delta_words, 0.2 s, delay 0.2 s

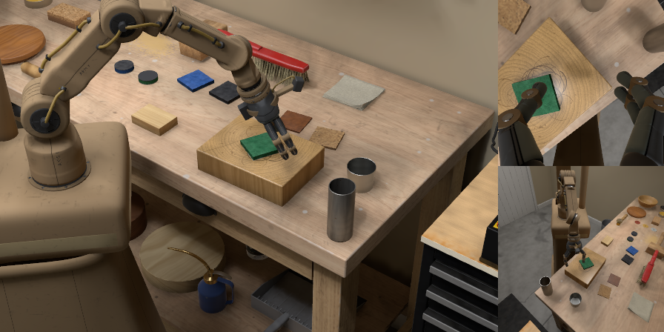R 38 977 1323, 39 92 7, 24 -2 -97, 76, tips 0 -46 122, 10 45 123, -10 44 123. Camera 1986, -2 62 78, 100 3 0

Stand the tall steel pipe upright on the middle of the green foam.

R right 49 up 30 near 71 tipaway 1 cw 12 tipright 4 open 1t500500500i500500500m500500500
